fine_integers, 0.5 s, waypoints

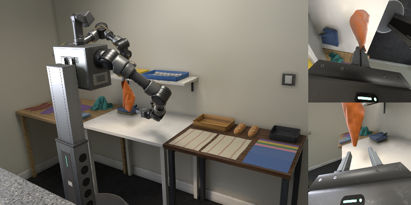R 427 -143 971, 20 98 -7, 98 -20 0, 50. L 445 32 1202, -1 21 -98, -100 -5 0, 2. Base. Camera -1066 -1552 1645, 73 62 -29, 63 -77 -6
42665,-14308,97148,-14133,-11486,-13187,4991,44480,3184,120185,-21676,20572,2227,202,0,0,0

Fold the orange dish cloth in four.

42668,-14322,97145,-14132,-11485,-13188,4991,44469,3168,120166,-21666,20582,2227,5,1,0,-1
